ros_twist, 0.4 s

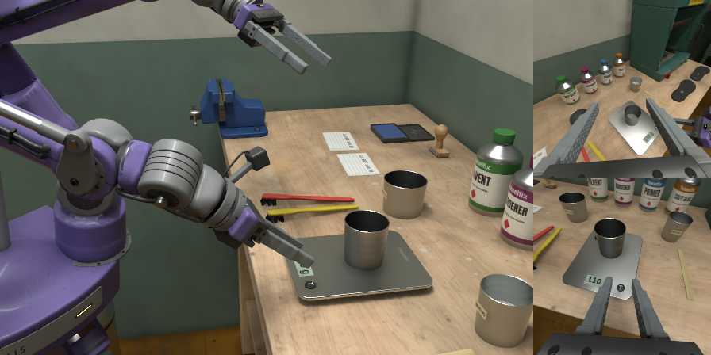R 447 167 85, 43 62 -66, 82 -57 0, 32. L 356 336 324, 87 4 -49, 10 -99 9, 80. Camera 802 -401 531, -53 73 -44, 81 59 0

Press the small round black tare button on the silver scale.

right_twist: {linear: {x: -0.075, y: -0.109, z: 0.124}, angular: {x: -0.01, y: 0.01, z: 0.00}}
right_gripper: {position: 0.079}
left_twist: {linear: {x: 0.000, y: 0.000, z: 0.000}, angular: {x: 0.00, y: 0.00, z: 0.00}}
left_gripper: {position: 0.080}
